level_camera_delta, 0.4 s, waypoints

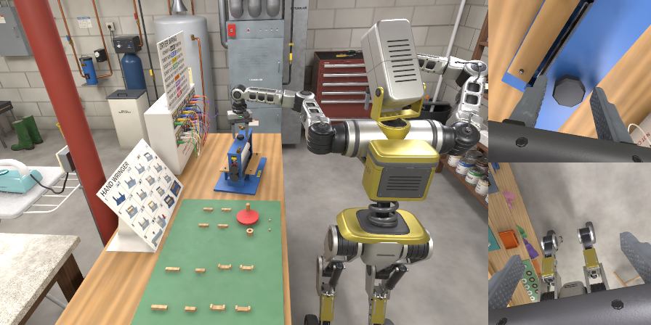R 577 472 1250, 0 100 0, 100 0 -8, 110. L -41 612 1303, -1 100 -1, -99 -1 -15, 50. Base. Camera 833, -2 50 86, 100 4 0

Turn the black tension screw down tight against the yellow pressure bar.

R500501499 L500500500500500500477 B500500500
